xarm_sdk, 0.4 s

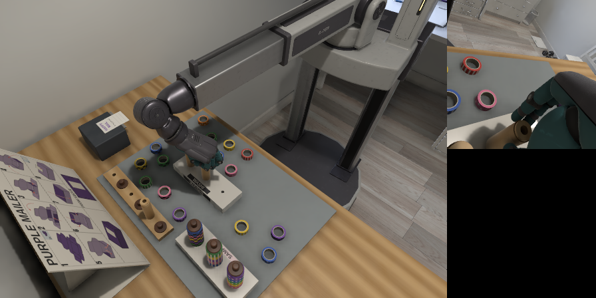R 710 -74 108, -1 0 -100, -54 84 0, 27, tips 16 27 122, 23 68 123, 7 69 123, -9 31 78, -18 32 70. Base. Camera 1087 303 805, -49 -41 -77, -62 78 -1
arm.set_servo_cartesian([709.6, -73.9, 107.8, 180.0, -0.5, -147.1])
arm.set_gripper_position(244)
arm.move_thumb(15.5, 26.9, 121.9)
arm.move_index(23.4, 68.3, 123.4)
arm.move_middle(6.5, 68.8, 122.8)
arm.move_ring(-8.6, 30.9, 78.2)
arm.move_little(-18.1, 32.0, 69.9)
base.move(0.0, 0.0, 0.0)

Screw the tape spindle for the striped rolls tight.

arm.set_servo_cartesian([709.5, -73.7, 107.7, 180.0, -0.5, -150.0])
arm.set_gripper_position(48)
arm.move_thumb(14.7, 29.7, 122.1)
arm.move_index(24.0, 62.4, 122.7)
arm.move_middle(6.5, 61.9, 122.8)
arm.move_ring(-8.9, 30.5, 76.9)
arm.move_little(-17.8, 32.8, 69.5)
base.move(-0.1, 0.1, 0.0)
